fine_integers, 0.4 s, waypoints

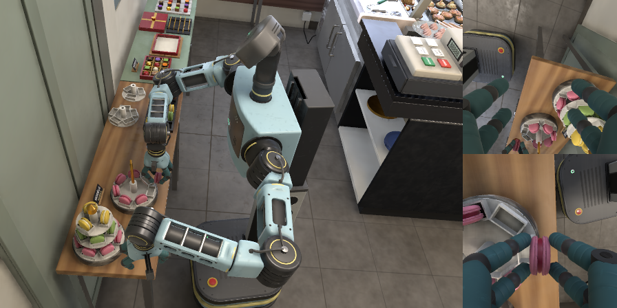R 367 -10 102, -1 -1 -100, -97 25 1, 17, tips 19 -16 131, 19 17 131, -19 16 131, -19 -17 131. L 411 374 241, 2 -20 -98, 99 11 0, 63, tips 19 40 131, 19 -40 131, -19 -40 131, -19 40 131. Base. Camera 378 896 1203, -19 -66 -73, -98 16 11
36676,-960,10232,19163,-24699,81,1687,1855,-1625,13111,1857,1682,13102,-1857,1646,13121,-1857,-1725,13067,41128,37443,24063,19841,22224,-2045,6343,1855,3982,13104,1857,-3981,13147,-1857,-3981,13147,-1857,3959,13130,0,0,0

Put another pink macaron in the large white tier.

39369,1140,9003,19258,-24803,5,204,1851,-1361,13043,1857,1255,12963,-1857,1221,12986,-1857,-1346,12940,41123,37351,24097,19840,22220,-2051,6340,1854,3970,13140,1857,-4019,13147,-1857,-4019,13147,-1857,3999,13142,3,5,1
